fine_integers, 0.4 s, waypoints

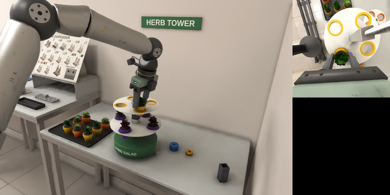R 590 -86 250, 3 22 -98, 99 -14 0, 45. Base. Camera -58 -470 560, 82 45 -35, 49 -87 2
59035,-8592,24963,-22550,-19578,-2484,4536,0,0,0

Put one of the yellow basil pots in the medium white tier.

59034,-8490,23697,-22558,-19589,-2492,4048,0,-17,0
